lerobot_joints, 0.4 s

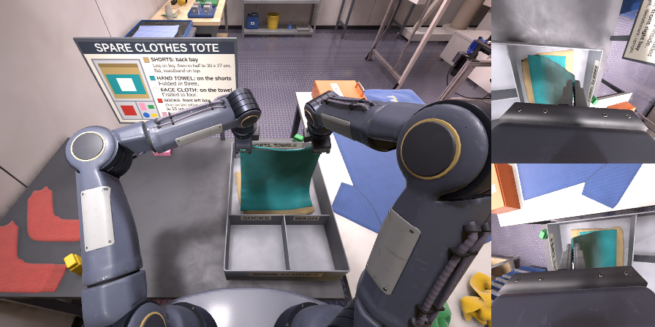R joints -31 29 -30 93 -31 45 -64, 562 -235 286, 37 -24 -90, -92 0 -38, 3. L joints 7 61 70 83 -87 86 -23, 563 7 286, 38 1 -92, 92 0 38, 3. Torso joints 573. Base. Head 0 49. Camera 52 0 784, 66 0 -75, 0 -100 0
{"right_j1.pos": -31.5, "right_j2.pos": 29.5, "right_j3.pos": -29.5, "right_j4.pos": 93.1, "right_j5.pos": -31.2, "right_j6.pos": 44.7, "right_j7.pos": -64.4, "right_grip.pos": 3, "left_j1.pos": 7.2, "left_j2.pos": 61.0, "left_j3.pos": 70.3, "left_j4.pos": 82.8, "left_j5.pos": -86.7, "left_j6.pos": 86.4, "left_j7.pos": -23.0, "left_grip.pos": 3, "t1.pos": 573.4, "forward.pos": 0.0, "left.pos": 0.0, "turn_left.pos": 0.0, "pan.pos": 0.0, "tilt.pos": 48.7}

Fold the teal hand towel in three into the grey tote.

{"right_j1.pos": -26.7, "right_j2.pos": 35.6, "right_j3.pos": -27.0, "right_j4.pos": 86.8, "right_j5.pos": -27.7, "right_j6.pos": 46.5, "right_j7.pos": -67.9, "right_grip.pos": 3, "left_j1.pos": 6.4, "left_j2.pos": 65.4, "left_j3.pos": 69.1, "left_j4.pos": 76.6, "left_j5.pos": -87.4, "left_j6.pos": 86.4, "left_j7.pos": -27.4, "left_grip.pos": 2, "t1.pos": 573.5, "forward.pos": 0.1, "left.pos": 0.0, "turn_left.pos": 0.0, "pan.pos": 0.1, "tilt.pos": 48.6}
